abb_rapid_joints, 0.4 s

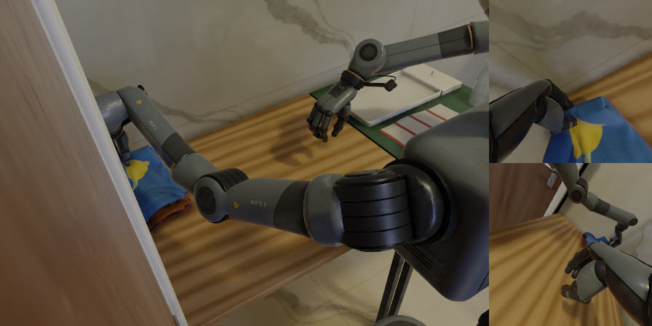R joints 72 66 -81 101 -49 45 115, 481 -27 115, 0 15 -99, -3 99 15, 23, tips 17 27 124, 25 66 125, 6 66 125, -14 67 121. L joints 54 35 3 48 26 -78 0, 720 475 102, -14 -3 -99, -97 -17 14, 0, tips 15 -39 123, 24 -56 125, 6 -55 123, -15 -74 121. Torso joints 592. Base. Camera -166 512 766, 69 -30 -66, -47 -88 -10
T_ROB_R: MoveAbsJ [71.6,65.9,-81.2,100.7,-49.2,45.2,114.5], vmax, fine, tool0;
T_ROB_R: g_MoveTo 22.8;
T_ROB_R: Set_thumb [16.9,27.1,123.7];
T_ROB_R: Set_index [25.3,66.4,124.6];
T_ROB_R: Set_middle [5.6,66.4,124.6];
T_ROB_R: Set_ring [-14.4,67.0,120.8];
T_ROB_L: MoveAbsJ [53.5,35.2,2.9,48.0,26.2,-77.9,0.4], vmax, fine, tool0;
T_ROB_L: g_MoveTo 0.0;
T_ROB_L: Set_thumb [15.2,-39.0,123.4];
T_ROB_L: Set_index [24.3,-56.2,125.1];
T_ROB_L: Set_middle [5.6,-54.5,122.9];
T_ROB_L: Set_ring [-15.0,-73.6,121.3];
Set_torso [592.3];
Set_base [0.0,0.0,0.0];

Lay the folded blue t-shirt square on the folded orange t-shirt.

T_ROB_R: Set_thumb [16.6,26.7,123.9];
T_ROB_R: Set_index [25.1,66.9,124.7];
T_ROB_R: Set_middle [5.6,66.0,124.7];
T_ROB_R: Set_ring [-14.8,67.0,120.8];
T_ROB_L: MoveAbsJ [53.7,35.8,3.4,47.0,29.9,-76.9,-7.3], vmax, fine, tool0;
T_ROB_L: Set_thumb [15.6,-44.3,122.2];
T_ROB_L: Set_index [24.5,-53.7,124.3];
T_ROB_L: Set_middle [5.6,-48.9,120.0];
T_ROB_L: Set_ring [-14.5,-73.4,121.5];
